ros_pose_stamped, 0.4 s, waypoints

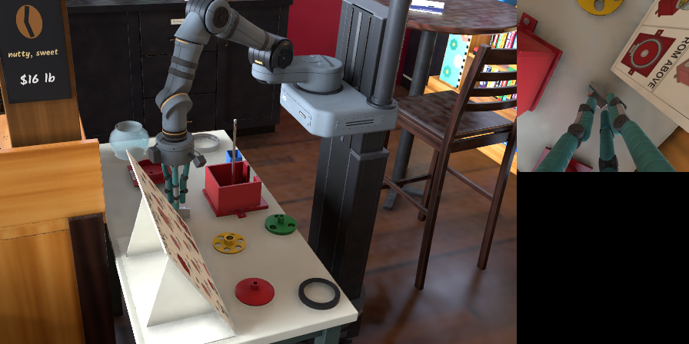R 539 135 58, 0 0 -100, 27 96 0, 22. Camera 845 1410 920, -34 -79 -50, -93 36 6
pose: {position: {x: 0.5390, y: 0.1353, z: 0.0580}, orientation: {x: -0.134, y: -0.991, z: 0.000, w: 0.002}}
gripper: {position: 0.0223}

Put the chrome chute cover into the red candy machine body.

pose: {position: {x: 0.5355, y: 0.1338, z: 0.0339}, orientation: {x: -0.138, y: -0.990, z: -0.001, w: 0.004}}
gripper: {position: 0.0003}
